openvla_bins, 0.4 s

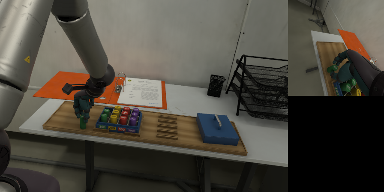R -228 78 880, -9 89 44, -62 -39 68, 27, tips 15 25 125, 24 67 126, 6 68 125, -10 41 66, -21 39 59. Base. Camera 538, 8 -89 -44

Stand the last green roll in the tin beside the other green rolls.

127 128 128 128 128 128 37 128 130 128 128 125 128 128 124 128 128 128 128 128 128 128 128 128 128
